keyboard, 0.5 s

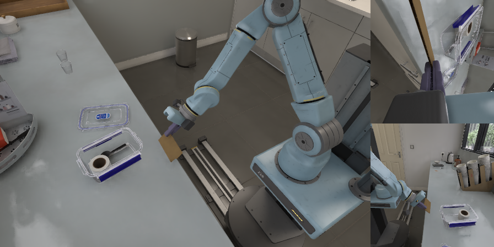R -48 645 548, -66 66 -35, -58 -75 -32, 1. Camera 714, 1 73 68, 100 -2 0

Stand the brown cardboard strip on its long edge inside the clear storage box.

> a10 r23 s6 i8 e7 l17 x1
